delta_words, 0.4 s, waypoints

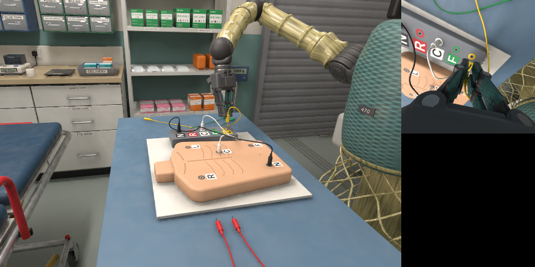R 104 315 931, 10 96 -26, 92 0 38, 10. Base. Camera 435, 1 40 92, 100 -3 0

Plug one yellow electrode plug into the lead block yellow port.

R left 2 down 6 away 8 close 10
